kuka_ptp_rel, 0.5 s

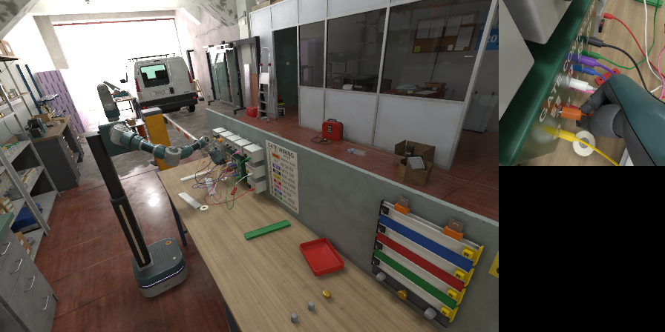R joints 57 39 -68 81 30 -84 145, 664 -253 1011, 50 21 -84, -1 -97 -24, 0, tips 10 47 124, 16 54 126, 6 45 64, -10 43 56, -22 41 51. Torso joints 866. Base. Camera 82 -1814 1763, 40 80 -44, 86 -49 -11

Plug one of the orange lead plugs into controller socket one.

PTP_REL {A1 0.15, A2 -1.75, A3 -0.12, A4 -2.87, A5 -0.95, A6 1.97, A7 -0.52}
SET_base({forward 0.0, left 0.0, turn_left 0.05})
